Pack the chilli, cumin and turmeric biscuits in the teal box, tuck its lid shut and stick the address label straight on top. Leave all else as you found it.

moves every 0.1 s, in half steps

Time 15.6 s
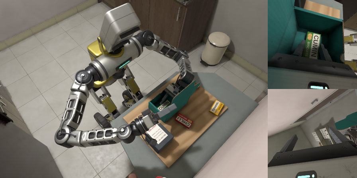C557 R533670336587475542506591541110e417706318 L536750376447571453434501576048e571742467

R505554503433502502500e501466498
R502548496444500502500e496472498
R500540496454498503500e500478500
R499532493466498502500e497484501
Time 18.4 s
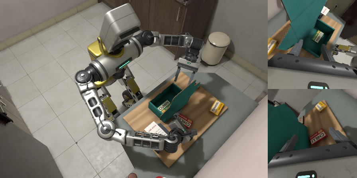C557 R561732348552549570559538429110e462709326 L560716397472571436409502542063e577724486

R500516504469480490500 L576496555508490497500
R501518503468482492500 L576508545510496498500
R503518504470482493500e513476506 L578520526510502498500
R501516503470482493500e511480505 L579526506508504497500
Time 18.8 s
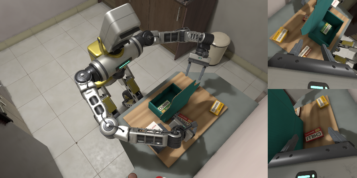C557 R562736348546561564571517432104e465705327 L577718405474576440408500540063e576720494

R501516503470482493500e511486505 L575532482506508496500
R500514504473484492500 L573536462506510496509
R501510503481488493500 L574540446506512496500
R501506498488492497500 L574540437506514496500
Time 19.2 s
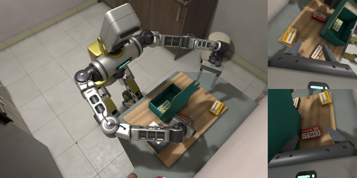C557 R562738349543570557579502439104e467703328 L593726397471579446412500548072e579722482

R500504500494496499500 L573540435504516495500
L573540435504516495500
L568538439504514497500
L562536443504512497500
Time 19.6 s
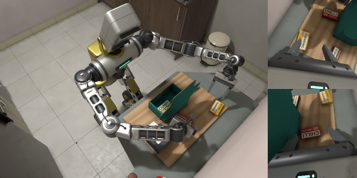C557 R562739349543571556579500439104e467702328 L608735383465581452418499558072e581719461

L550528455502508496500
L532518469502506496500
L518508484
L508502493
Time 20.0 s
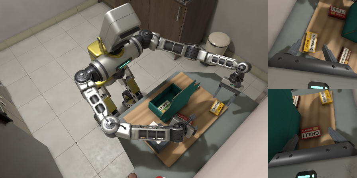C557 R562739349543571556579501439104e467702328 L614738378464582455421499561072e580712448

hold
hold
L499506497
L497516496
L494530493
